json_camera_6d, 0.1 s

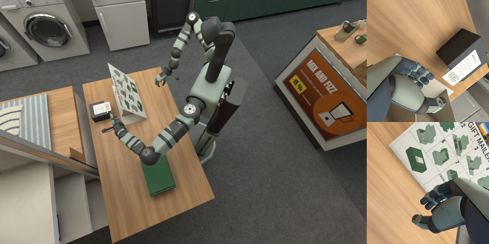R -169 -282 1285, -12 41 90, -91 32 -26, 20, tips 13 23 105, 17 56 105, 3 56 105, -11 56 102. L -475 -38 1134, -51 -80 32, 9 -41 -91, 36, tips 13 -15 105, 17 -63 105, 4 -64 105, -10 -65 102. Base. Camera 1197, 9 -41 -91
{"right": {"position": [-0.169, -0.282, 1.285], "rotation": [0.398, 0.853, -0.336, -0.910, 0.321, -0.264], "gripper": 0.020, "thumb": [0.013, 0.023, 0.105], "index": [0.017, 0.056, 0.105], "middle": [0.003, 0.056, 0.105], "ring": [-0.011, 0.056, 0.102]}, "left": {"position": [-0.475, -0.038, 1.134], "rotation": [-0.855, 0.436, -0.282, 0.088, -0.413, -0.906], "gripper": 0.036, "thumb": [0.013, -0.015, 0.105], "index": [0.017, -0.063, 0.105], "middle": [0.004, -0.064, 0.105], "ring": [-0.010, -0.065, 0.102]}, "base": [0.000, 0.000, 0.000]}

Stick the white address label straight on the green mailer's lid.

{"right": {"position": [-0.169, -0.282, 1.285], "rotation": [0.398, 0.853, -0.337, -0.910, 0.321, -0.264], "gripper": 0.020, "thumb": [0.013, 0.022, 0.105], "index": [0.017, 0.055, 0.105], "middle": [0.003, 0.057, 0.105], "ring": [-0.011, 0.056, 0.102]}, "left": {"position": [-0.485, -0.048, 1.160], "rotation": [-0.854, 0.437, -0.282, 0.088, -0.414, -0.906], "gripper": 0.036, "thumb": [0.013, -0.015, 0.104], "index": [0.017, -0.063, 0.105], "middle": [0.003, -0.064, 0.105], "ring": [-0.010, -0.064, 0.102]}, "base": [0.000, 0.000, 0.000]}
